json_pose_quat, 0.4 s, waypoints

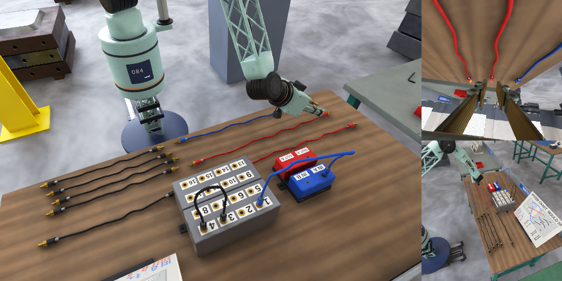R 819 571 63, -1 82 -58, -100 -1 0, 30. Base. Camera 1355 -116 721, -63 26 -73, 41 91 -3
{"arm": {"position": [0.819, 0.571, 0.063], "rotation": [0.325, -0.630, 0.625, 0.326], "gripper": 0.030}, "base": [0.000, 0.000, 0.000]}

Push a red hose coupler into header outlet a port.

{"arm": {"position": [0.819, 0.621, 0.029], "rotation": [0.322, -0.639, 0.614, 0.334]}}
